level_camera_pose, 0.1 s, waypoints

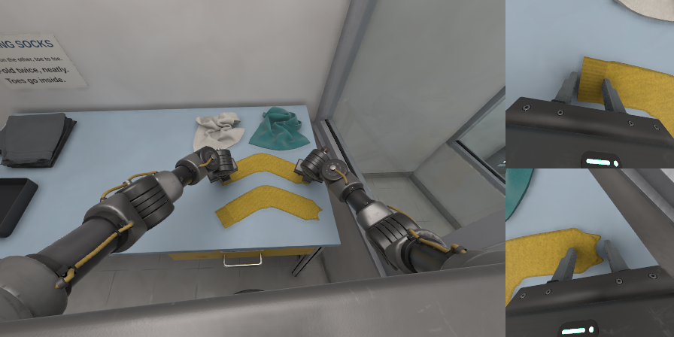R 221 801 503, 10 93 37, 91 6 -41, 50. L -126 801 505, -12 93 36, 88 -6 47, 44. Base. Head -6 56. Camera 1624, 0 83 56, 100 0 0
R555700376510593537591506459050 L469700376488593536588494547044 B500500500 E500500

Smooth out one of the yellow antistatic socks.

R555701376 L469701377 E499499
